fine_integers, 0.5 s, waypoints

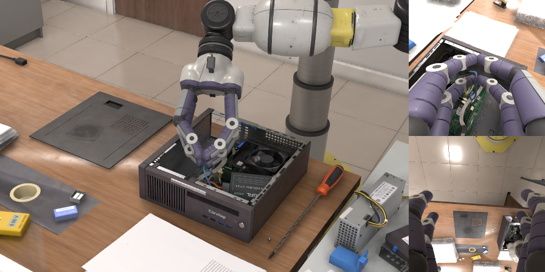R 549 -158 364, 0 0 -100, -17 99 0, 202, tips 29 -117 235, 29 116 235, -29 116 235, -29 -116 235. L 992 233 119, 68 40 -62, 51 -86 0, 0, tips 29 10 235, 29 -10 236, -29 -11 236, -29 9 235. Camera 1924 924 930, -67 -50 -55, -61 79 2
54907,-15762,36369,2642,-31301,-17,20170,2947,-11660,23465,2948,11640,23471,-2948,11640,23470,-2948,-11637,23472,99156,23312,11909,-25384,-6978,-12367,0,2906,966,23512,2948,-959,23587,-2948,-1091,23571,-2948,924,23515

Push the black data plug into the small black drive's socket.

54893,-15768,36372,2642,-31302,-18,20170,2947,-11659,23465,2948,11634,23473,-2948,11634,23473,-2948,-11634,23473,100136,23765,11705,-27102,-7201,-9690,0,2956,-740,22747,2948,1674,22326,-2948,1473,22397,-2948,-1520,22374
